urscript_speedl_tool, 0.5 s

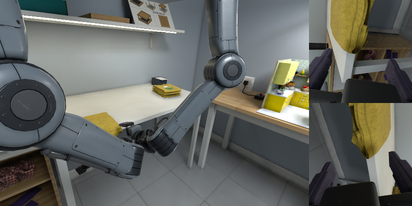R -119 411 599, -59 39 71, -25 -92 30, 94. L -226 411 511, -59 38 71, 25 92 -29, 94. Base. Camera 417, 2 38 93, 100 -5 0

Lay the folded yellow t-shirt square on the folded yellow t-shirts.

speedl(in_tool([0.000, -0.003, 0.011, -0.10, 0.00, 0.00]), a=5) # right
rq_move(0) # right
speedl(in_tool([0.001, 0.003, 0.010, 0.08, 0.00, 0.00]), a=5) # left
rq_move(1) # left
set_base([0.000, 0.000, 0.000])
